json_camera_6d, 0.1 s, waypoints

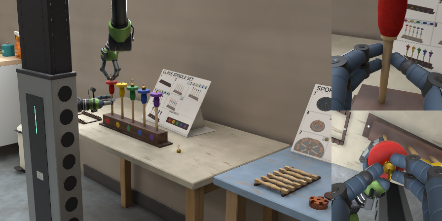R -284 -173 2443, 4 97 24, 94 4 -33, 8, tips 0 -13 145, 12 13 146, -12 11 146. L -285 -57 2469, 66 -20 73, 75 17 -64, 7, tips 0 12 144, 12 -12 146, -12 -11 147. Base. Camera 740, 0 -96 -26
{"right": {"position": [-0.284, -0.173, 2.443], "rotation": [0.333, -0.245, 0.911, 0.942, 0.042, -0.333], "gripper": 0.008, "thumb": [0.000, -0.013, 0.145], "index": [0.012, 0.013, 0.146], "middle": [-0.012, 0.011, 0.146]}, "left": {"position": [-0.285, -0.057, 2.469], "rotation": [-0.004, -0.965, -0.261, 0.753, 0.169, -0.636], "gripper": 0.007, "thumb": [0.000, 0.012, 0.144], "index": [0.012, -0.012, 0.146], "middle": [-0.012, -0.011, 0.147]}, "base": [0.000, 0.000, 0.000]}

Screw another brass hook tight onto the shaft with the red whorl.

{"right": {"position": [-0.283, -0.173, 2.445], "rotation": [0.893, -0.117, 0.435, 0.450, 0.200, -0.870], "gripper": 0.000, "thumb": [0.000, -0.005, 0.142], "index": [0.012, 0.006, 0.144], "middle": [-0.012, 0.005, 0.144]}, "left": {"position": [-0.285, -0.057, 2.469], "rotation": [-0.005, -0.966, -0.260, 0.860, 0.128, -0.494], "gripper": 0.000, "thumb": [0.000, 0.002, 0.140], "index": [0.012, -0.002, 0.142], "middle": [-0.012, -0.001, 0.142]}, "base": [0.000, 0.000, 0.000]}
